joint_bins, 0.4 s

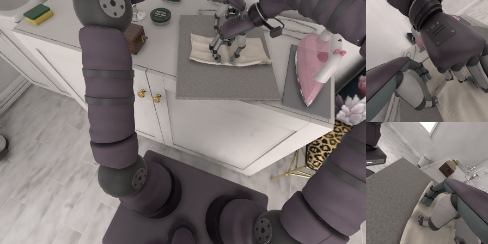R joints 0 40 43 80 -6 66 -68, 556 59 890, 0 3 -100, -29 96 3, 30, tips 15 19 140, 23 64 140, 6 64 140, -9 33 70, -23 31 62. L joints 1 35 24 70 -1 63 -58, 663 91 916, 0 -2 -100, -30 95 -2, 46, tips 15 -11 140, 23 -72 141, 6 -72 140, -9 -32 70, -23 -32 63. Torso joints 332. Camera 32 23 1357, 43 17 -89, 36 -93 0

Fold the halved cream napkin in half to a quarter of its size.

128 128 128 128 128 128 128 69 128 128 128 128 128 128 128 128 128 128 128 128 128 128 128 126 122 128 135 129 126 131 102 128 128 128 128 128 128 128 128 129 128 128 128 128 128 128 128
